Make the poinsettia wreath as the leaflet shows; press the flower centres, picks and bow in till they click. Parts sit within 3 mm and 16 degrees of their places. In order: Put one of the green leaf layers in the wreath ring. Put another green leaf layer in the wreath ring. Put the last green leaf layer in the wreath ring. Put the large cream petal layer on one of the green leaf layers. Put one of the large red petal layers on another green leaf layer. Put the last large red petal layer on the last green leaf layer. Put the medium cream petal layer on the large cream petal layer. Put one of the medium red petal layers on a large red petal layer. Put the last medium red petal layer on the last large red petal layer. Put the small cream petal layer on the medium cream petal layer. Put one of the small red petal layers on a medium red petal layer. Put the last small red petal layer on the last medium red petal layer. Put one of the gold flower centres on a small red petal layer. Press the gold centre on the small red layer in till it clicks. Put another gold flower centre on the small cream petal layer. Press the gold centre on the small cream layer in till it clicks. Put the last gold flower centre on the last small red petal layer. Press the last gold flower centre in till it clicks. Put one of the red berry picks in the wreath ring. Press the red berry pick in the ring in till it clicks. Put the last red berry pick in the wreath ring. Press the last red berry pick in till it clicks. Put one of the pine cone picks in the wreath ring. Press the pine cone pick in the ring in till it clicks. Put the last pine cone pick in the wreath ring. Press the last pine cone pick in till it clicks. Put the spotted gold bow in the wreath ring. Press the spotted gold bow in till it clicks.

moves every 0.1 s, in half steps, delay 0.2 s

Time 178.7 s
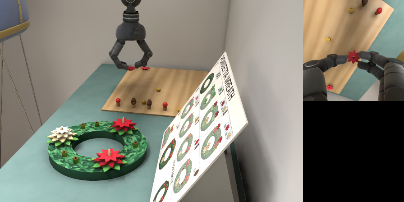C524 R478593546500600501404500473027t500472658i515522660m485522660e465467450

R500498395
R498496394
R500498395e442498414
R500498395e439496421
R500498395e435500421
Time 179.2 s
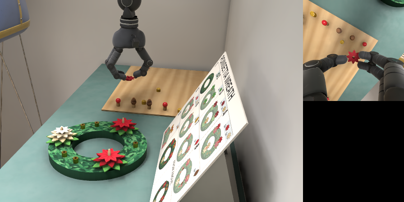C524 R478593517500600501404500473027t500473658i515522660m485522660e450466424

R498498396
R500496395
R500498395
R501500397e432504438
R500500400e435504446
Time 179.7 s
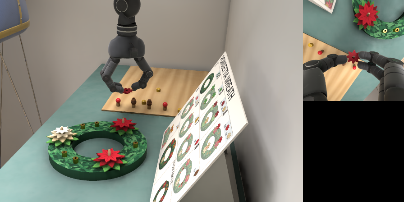C524 R478593487500600501404500473027t500473658i515522660m485522660e431466402

R498502411e439506452
R497506426
R499508447
R499510467
R500510486
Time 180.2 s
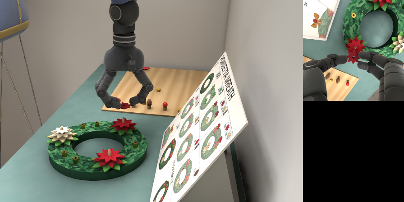C524 R478594462500600501404500473027t500473658i515522660m485522660e414467387

R500508497
R500506503
R497502502
R497500502
hold
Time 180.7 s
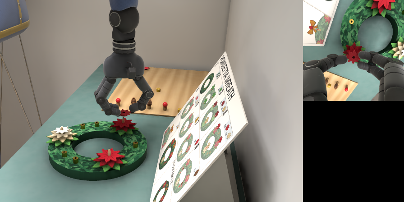C524 R478598459500600500404500473027t500473658i515522660m485522660e411469385

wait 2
R498498504
R497500507499498498500
R496504508
R497506507
R498508504
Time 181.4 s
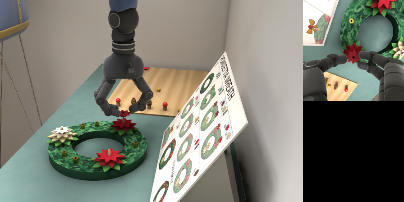C524 R478598459500600500404500472027t500473658i515522660m485522660e412470386

R498508501
R498508501
R498508501
R498508501
R498506504
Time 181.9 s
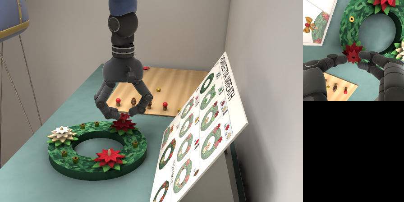C524 R478601460500600500404500472027t500473658i515522660m485522660e412471386

R498506504
R498504501
R498502501
hold
hold
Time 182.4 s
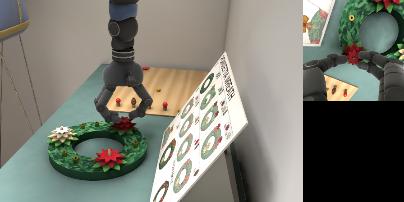C524 R478604460500600500404500472026t500473658i515522660m485521660e413473386

hold
Ri500499500m500499500
Rt500498500i500504500m500504500
Rt500495500i500508500m500509500
Rt500494501i500510501m500510501
Rt500495500i500507500
hold
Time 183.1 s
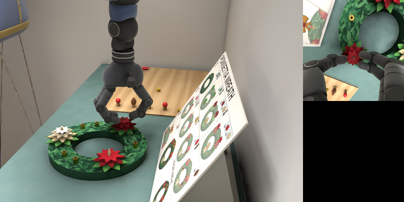C524 R478604460500600500404500472031t500471658i515525660m485525660e413473386

Rt500499500
hold
R497496502
R497494502
R500486503e502490503
R500476503
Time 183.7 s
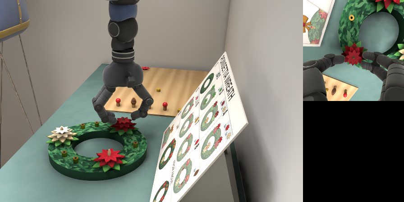C524 R478604460500600500404500472043t500466659i515532660m485532660e413473386

R499468506
R497468510
R500472524
R502480545500502500500
R506488567498506501500
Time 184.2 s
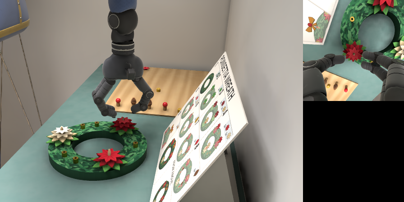C524 R478598460501600500404501472043t500466659i515532660m485532660e412469386

R506492589498506501500e562492550
R506492603500506500500e567494558
R507492607500506500500e569502559
R507494610501508502500e570502565
R507498610501508502500e569504571
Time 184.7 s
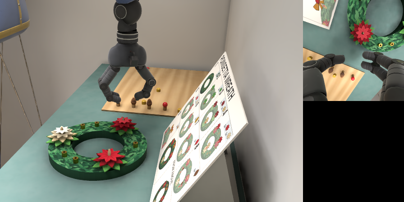C524 R480595480500600499403500476043t500466659i515532660m485532660e426467397

R507498610502506499500e564508570
R507498610502506499500e562508574
R507498610500508500500e561506579
R507498610500508500500e558508582
R507498610502506499500e552512581
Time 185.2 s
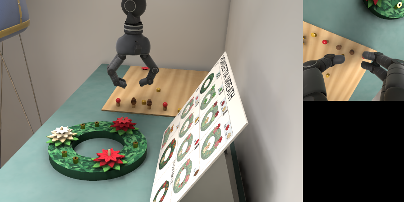C524 R482595510500600500401500483043t500466659i515532660m485532660e446467418

R508496609502506499500e549510588
R507498610500506500500e547510587
R507498610502508499500e542510591
R507498610502508499500e538512588
R508496609500506500500
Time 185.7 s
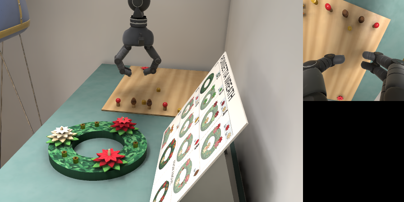C524 R485595540500600499401500490043t500466659i515532660m485532660e462468444

R505498609500506500500
R505498611500506497500e527508601
R507498610500506497500e520476608
R507496610502508499500e515474612
R508498609502508499500e512498604
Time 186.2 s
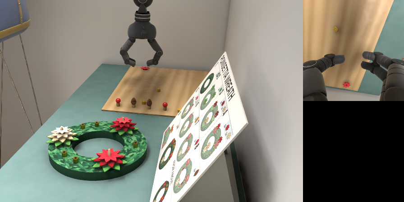C524 R488595570500600499400500497043t500466659i515532660m485532660e472471471

R508502609502506499500
R507506607502506499500
R506514606502508499500
R505522594
R504532578500504497500
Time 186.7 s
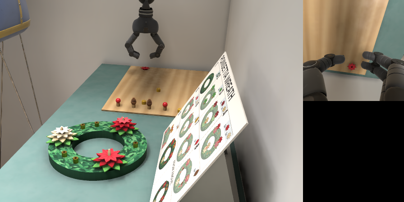C524 R491596600499600500400499503043t500466659i515532660m485532660e475470501

R502536552500506497500
R501534526e499528530
R499526508e499516513
R497520502
R497512500
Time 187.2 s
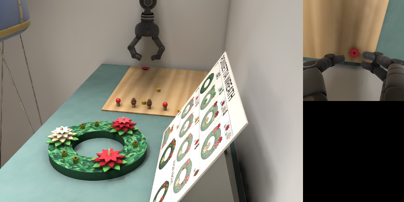C524 R493604618500600499400500509043t500466659i515532660m485532660e475478519

R499504498500500500500
R497502500
R498500501
hold
hold
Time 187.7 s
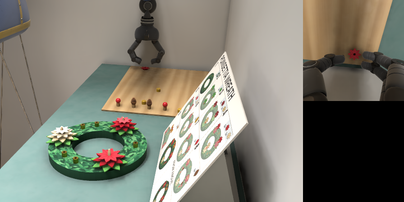C524 R492608618500600500400500508043t500466659i515532660m485532660e475480520

hold
hold
R497498500
hold
R499498498
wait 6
R495514503
R493528505500498500500
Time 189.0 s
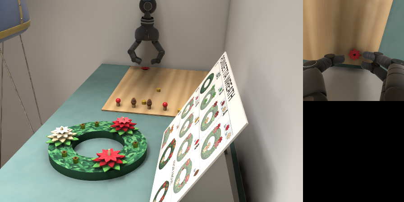C524 R493608618500600500400500508043t500466659i515532660m485532660e475480520

R495532503
R498524501
R498516501
R498506501
hold
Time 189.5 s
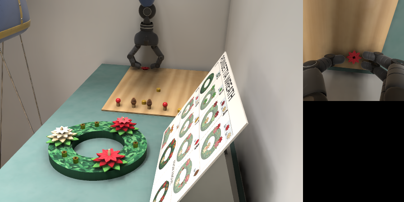C524 R492615618500600500400500508043t500466659i515532660m485532660e475484521

Rm500501500
hold
hold
R498494501
R498488501
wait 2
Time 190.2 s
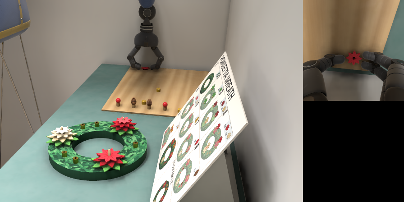C524 R492615618500600500400500508043t500466659i515532660m485532660e475485521

hold
Rt500506500i500492500m500492500
Ri500490500m500490500
Rt500505500i500495500m500495500
Rt500503500i500496500m500496500
Rt500502500
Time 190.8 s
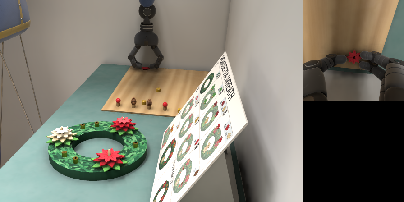C524 R492614618500600500400500508031t500471659i515525660m485525660e475484521

Rt500503500
Rt500499500i500499500m500499500
Rt500499499
Rt500501499i500497499m500497499
hold
hold
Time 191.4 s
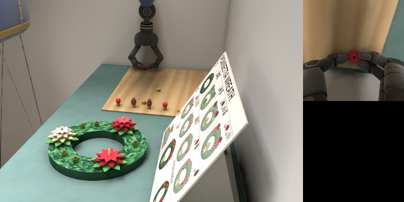C524 R492614618500600500400500508028t500473659i515523660m485523660e475484521

R497494500i500498500
R497486500
R499474498m500499500
R498462497500502500500
R497446485500504500500
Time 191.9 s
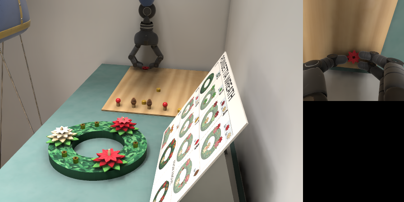C524 R492613618500600500400500508027t500473659i515522660m485522660e475483520

R496436471500504500500
R494438450500504500500e502458447
R492448430500506500500e501460428
R492460413500506500500
R490474399498506501500
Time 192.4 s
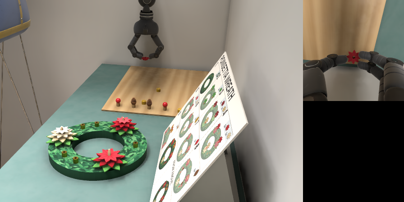C524 R491599611500600500401500511027t500473659i515522660m485522660e475474511

R490482392498506501500
R488492393500506503500
R488498396500506503500e486494397
R488498396498506501500e482490405
R490498395498506501500e478494403
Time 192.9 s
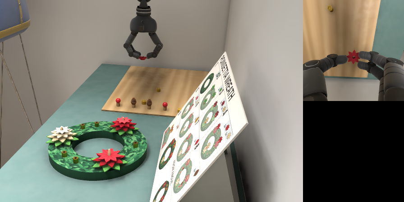C524 R489593584501600501401501516027t500473659i515522660m485522660e474468483

R488498393498506501500
R490498395498506501500
R490498395498506501500
R490498395498506501500e461496403
R490498395498508501500e457494408
